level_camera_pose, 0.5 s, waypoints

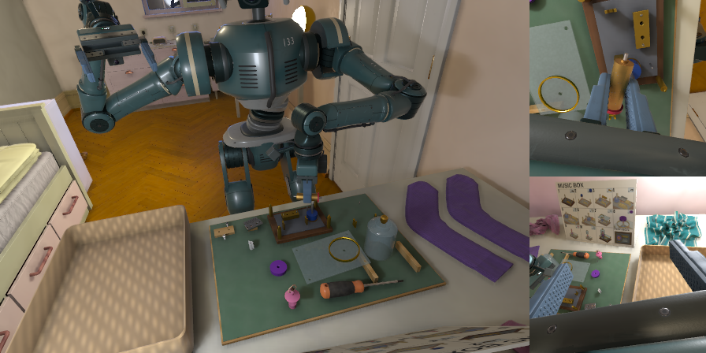R -296 124 619, 47 43 -77, -85 -1 -52, 110. L 81 465 614, 0 100 -1, 16 1 99, 18. Base. Camera 590, -4 55 84, 100 7 0
R426531405547543423415499448110 L520616403500600499516501599018 B500500500

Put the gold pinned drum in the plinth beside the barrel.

L512627402500600500478500598012
